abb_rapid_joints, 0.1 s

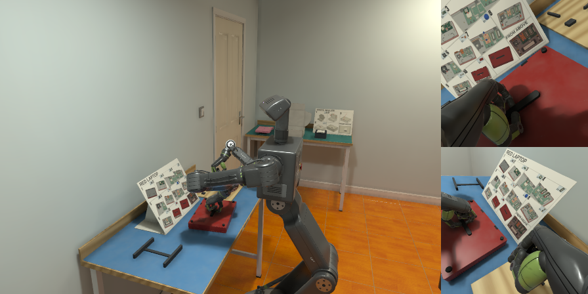R joints 22 29 10 101 -113 104 164, 438 -272 143, -23 29 -93, 79 61 -1, 0, tips 21 44 80, 17 47 124, 6 44 74, -10 40 66, -22 39 60. L joints 77 7 -115 110 33 -86 122, 382 -39 29, 0 -4 -100, -100 -7 0, 2, tips 18 -36 106, 18 -61 107, 6 -45 62, -10 -43 56, -22 -42 51. Torso joints 450. Base. Camera -201 1395 877, 34 -90 -29, -94 -35 0
T_ROB_R: MoveAbsJ [22.3,28.7,10.2,100.8,-112.6,104.3,163.5], vmax, fine, tool0;
T_ROB_R: g_MoveTo 0.0;
T_ROB_R: Set_thumb [21.4,44.3,80.3];
T_ROB_R: Set_index [17.3,47.3,124.4];
T_ROB_R: Set_middle [5.8,43.9,74.1];
T_ROB_R: Set_ring [-10.0,40.3,65.9];
T_ROB_R: Set_little [-22.3,38.9,60.0];
T_ROB_L: MoveAbsJ [77.5,7.2,-115.3,110.1,33.2,-85.8,121.8], vmax, fine, tool0;
T_ROB_L: g_MoveTo 2.3;
T_ROB_L: Set_thumb [18.4,-35.6,105.8];
T_ROB_L: Set_index [18.1,-61.0,107.1];
T_ROB_L: Set_middle [6.3,-44.8,62.4];
T_ROB_L: Set_ring [-10.0,-43.1,55.7];
T_ROB_L: Set_little [-22.1,-42.1,50.7];
Set_torso [450.2];
Set_base [0.0,0.0,0.0];

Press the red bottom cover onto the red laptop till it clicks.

T_ROB_R: MoveAbsJ [22.2,28.7,10.2,100.9,-112.7,104.3,163.5], vmax, fine, tool0;
T_ROB_R: Set_thumb [21.3,44.4,80.4];
T_ROB_R: Set_index [16.6,48.5,125.0];
T_ROB_R: Set_ring [-10.0,40.4,65.9];
T_ROB_L: MoveAbsJ [77.7,7.2,-115.1,110.4,33.5,-86.0,121.7], vmax, fine, tool0;
T_ROB_L: g_MoveTo 7.7;
T_ROB_L: Set_thumb [18.4,-30.5,106.8];
T_ROB_L: Set_index [17.5,-65.0,107.1];
T_ROB_L: Set_middle [6.3,-44.8,62.3];
T_ROB_L: Set_ring [-10.2,-43.3,55.6];
T_ROB_L: Set_little [-21.5,-41.7,51.1];
Set_base [0.0,-0.1,0.0];
